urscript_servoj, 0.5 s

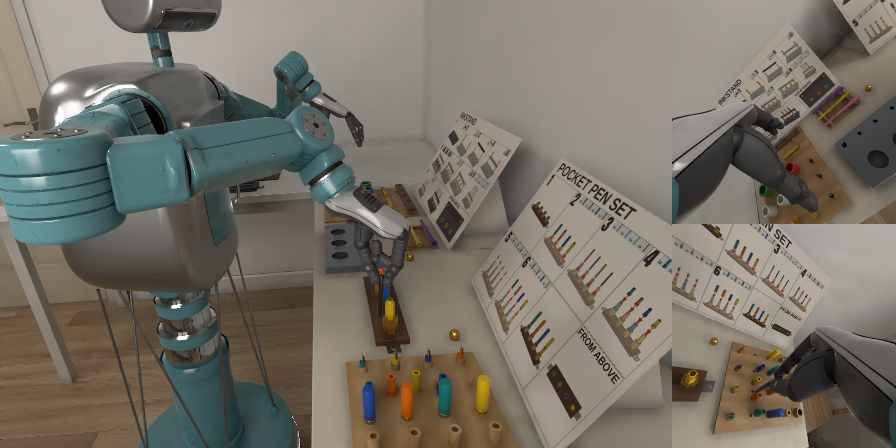R joints 112 80 -107 130 -127 80 -97, 449 -380 174, 0 0 -100, 87 -49 0, 0, tips 15 37 124, 16 53 126, 6 44 64. L joints 52 48 -24 143 53 -114 56, 409 238 225, 0 0 -100, -100 0 0, 96, tips 15 12 123, 21 -106 124, 4 -106 125. Torso joints 286. Base. Camera 388 -909 492, 0 92 -40, 100 -3 -7
servoj([1.9623, 1.4047, -1.8669, 2.2715, -2.2148, 1.4010, -1.6871]) # right
rq_move(255) # right
set_thumb([0.015, 0.037, 0.124]) # right
set_index([0.016, 0.053, 0.126]) # right
set_middle([0.006, 0.044, 0.064]) # right
servoj([0.9015, 0.8415, -0.4152, 2.5027, 0.9170, -1.9983, 0.9838]) # left
rq_move(0) # left
set_thumb([0.015, 0.012, 0.123]) # left
set_index([0.021, -0.106, 0.124]) # left
set_middle([0.004, -0.106, 0.125]) # left
set_torso([0.286])
set_base([0.000, 0.000, 0.0000])

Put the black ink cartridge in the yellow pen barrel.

servoj([1.9828, 1.0554, -1.9301, 2.2518, -2.1899, 1.4938, -1.3711]) # right
set_thumb([0.017, 0.048, 0.121]) # right
set_index([0.018, 0.042, 0.122]) # right
set_middle([0.006, 0.044, 0.063]) # right
servoj([0.9100, 0.8391, -0.4128, 2.5029, 0.9240, -2.0054, 0.9858]) # left
set_torso([0.284])
